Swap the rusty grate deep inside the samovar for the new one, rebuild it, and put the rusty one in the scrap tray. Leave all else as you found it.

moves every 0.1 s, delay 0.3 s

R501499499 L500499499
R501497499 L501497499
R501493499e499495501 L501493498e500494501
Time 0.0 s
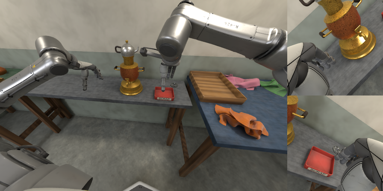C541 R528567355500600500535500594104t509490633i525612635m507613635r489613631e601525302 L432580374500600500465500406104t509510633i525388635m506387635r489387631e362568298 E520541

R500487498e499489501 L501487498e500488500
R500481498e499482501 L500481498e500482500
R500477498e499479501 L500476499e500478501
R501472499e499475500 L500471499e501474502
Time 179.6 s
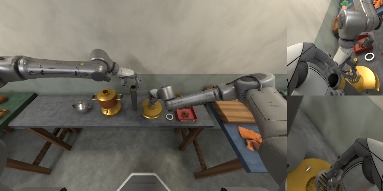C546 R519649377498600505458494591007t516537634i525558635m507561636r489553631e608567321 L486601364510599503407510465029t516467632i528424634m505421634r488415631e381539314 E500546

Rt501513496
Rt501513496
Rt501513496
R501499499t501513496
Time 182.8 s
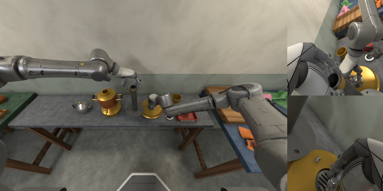C546 R519660377499599510457490590014t516533634i525562635m507564636r489557631e606576319 L486600364510599503407510464029t516467632i528424634m505421634r488415631e380539314 E500546

R509475499 L501497499
R519473498499501500500t500501500m500501499 L502498499501501500500
R534482499498502500500e523477491 L505498500
R547495499498502500500e529483484 L508497501
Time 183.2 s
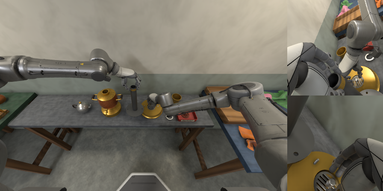C546 R519656377499599510458490590033t514525634i525575636m507574636r489574631e608572319 L486600364510599503407510464029t516467632i528424634m505421634r488415631e380539314 E500546

R553503499498502500500e531488480 L511497503
R553505498498502501500e530491478 L514498504500501500500
R548507499498502500500 L518498506
R542509499498502500500 L522498508
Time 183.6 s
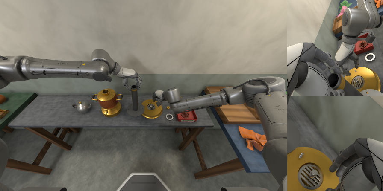C546 R534650377499600508460492591033t515526634i525575636m507575635r489575631e620565313 L489601365510599504407510465029t516467632i528424634m505421634r488415631e383540316 E500546

R527513499 L526498509
R513514499 L528498510501501500500
R503509499 L528498511
R500503499 L527498511500501499500e528500516
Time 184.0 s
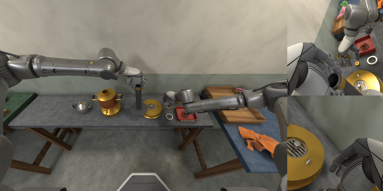C546 R553654376498600505463495593033t515526634i525575636m507575635r489575631e628564305 L496601368509600503407510466029t516467632i528424634m505421634r488415631e390542322 E500546

L526498509500501499500
L524497508501501500500
L520498506501501500500
L515498505
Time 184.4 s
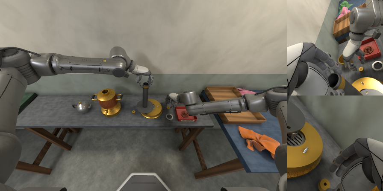C546 R554657376498600505463495593033t515526634i525575636m507575635r489575631e628566304 L507602372510600503406510467029t516467632i528424634m505421634r488415631e398542327 E500546

L510498503
L507497502
L504497501
L502497500
